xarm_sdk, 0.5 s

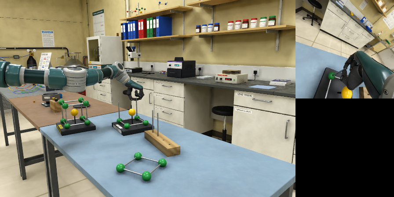R 773 -135 139, 7 -2 -100, 96 -28 7, 0, tips 18 37 105, 19 53 107, 7 45 63, -10 42 56, -22 42 51. Base. Camera 102 -1274 421, 54 82 -20, 83 -55 -2
arm.set_servo_cartesian([773.3, -135.2, 138.6, 176.1, 0.0, 73.7])
arm.set_gripper_position(0)
arm.move_thumb(18.0, 36.6, 105.4)
arm.move_index(19.0, 53.2, 107.4)
arm.move_middle(6.5, 44.7, 63.1)
arm.move_ring(-10.3, 42.4, 55.9)
arm.move_little(-22.0, 41.6, 51.0)
base.move(0.0, 0.0, 0.0)

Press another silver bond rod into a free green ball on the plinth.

arm.set_servo_cartesian([774.1, -137.1, 124.7, 176.1, 0.0, 73.7])
arm.move_thumb(17.9, 43.1, 102.6)
arm.move_index(20.0, 46.7, 103.8)
arm.move_middle(6.5, 44.8, 63.1)
arm.move_ring(-10.6, 42.2, 56.0)
arm.move_little(-21.8, 41.5, 50.4)
